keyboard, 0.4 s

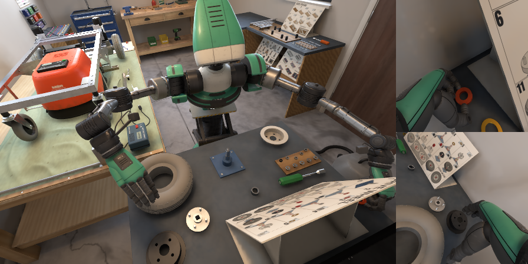R -203 492 299, 0 100 0, 74 0 -68, 96, tips 15 -12 123, 21 106 124, 4 106 125, -13 107 122, -28 104 102. L 535 679 315, -34 94 -7, -18 1 98, 21, tips 16 -21 107, 17 -71 108, 6 -44 69, -10 -41 61, -21 -41 55. Base. Camera 690, -5 69 73, 100 7 0

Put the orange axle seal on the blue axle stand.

L> a1 r32 x2
